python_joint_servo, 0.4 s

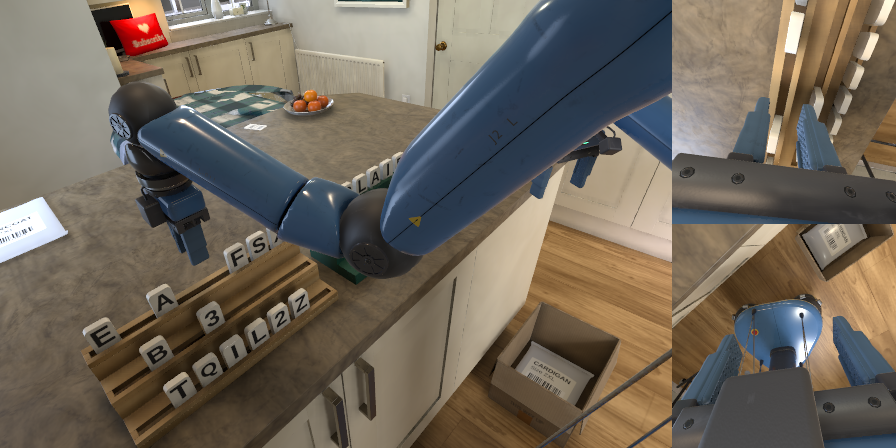R joints -15 5 111 0 -113 15, 446 -120 115, 4 1 -100, 0 -100 -1, 94. L joints 48 30 87 3 -112 69, 443 607 189, 9 4 -99, -89 -43 -10, 30. Torso joints 838. Base. Camera -85 509 549, 79 -21 -57, -31 -95 -8
right.servo_j([-0.254, 0.080, 1.942, 0.002, -1.977, 0.254])
right.gripper.move(0.094)
left.servo_j([0.842, 0.527, 1.524, 0.047, -1.960, 1.200])
left.gripper.move(0.030)
torso.move(0.838)
base.move(0.000, 0.000, 0.000)

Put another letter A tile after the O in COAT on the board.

right.servo_j([-0.252, 0.081, 1.941, 0.002, -1.977, 0.253])
left.servo_j([0.932, 0.671, 1.251, 0.008, -1.912, 1.093])
